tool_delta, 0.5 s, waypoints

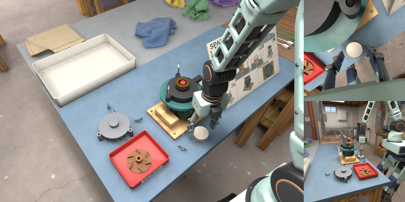R 169 659 426, 0 100 1, 96 0 28, 75. Base. Camera 724, -2 76 65, 100 3 0

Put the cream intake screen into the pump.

R499499528
